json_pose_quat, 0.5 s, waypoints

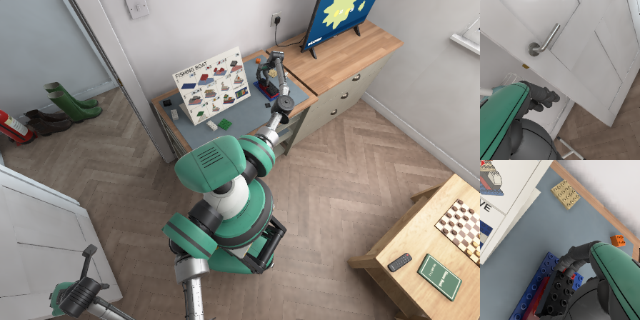R 368 -791 81, -20 4 -98, 92 -34 -21, 57, tips 15 10 124, 23 82 125, 6 82 125, -10 43 56, -22 42 52. L 245 500 265, 0 1 -100, -77 -64 0, 96, tips 15 12 123, 21 -106 124, 4 -106 125, -13 -107 122, -28 -104 102. Base. Camera -94 210 1054, 23 -40 -88, -82 -57 4
{"right": {"position": [0.368, -0.791, 0.081], "rotation": [0.076, -0.816, -0.568, 0.073], "gripper": 0.057, "thumb": [0.015, 0.010, 0.124], "index": [0.023, 0.082, 0.125], "middle": [0.006, 0.082, 0.125], "ring": [-0.010, 0.043, 0.056], "little": [-0.022, 0.042, 0.052]}, "left": {"position": [0.245, 0.500, 0.265], "rotation": [0.003, -0.905, 0.426, 0.002], "gripper": 0.096, "thumb": [0.015, 0.012, 0.123], "index": [0.021, -0.106, 0.124], "middle": [0.004, -0.106, 0.125], "ring": [-0.013, -0.107, 0.122], "little": [-0.028, -0.104, 0.102]}, "base": [0.000, 0.000, 0.000]}

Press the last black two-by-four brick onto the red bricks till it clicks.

{"right": {"position": [0.367, -0.790, 0.066], "rotation": [0.078, -0.817, -0.567, 0.077], "gripper": 0.042, "thumb": [0.018, 0.051, 0.113], "index": [0.022, 0.061, 0.122], "middle": [0.005, 0.060, 0.119], "little": [-0.022, 0.042, 0.051]}}
